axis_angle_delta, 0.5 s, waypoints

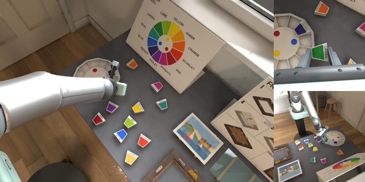R 635 122 72, 43 25 -87, 58 -82 5, 42. Camera 457 -178 771, 29 30 -91, 76 -65 3

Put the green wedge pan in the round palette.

position: -4.4 3.4 0.0; rotation: -0.06 -0.01 -1.00 33.8; gripper: 3.2
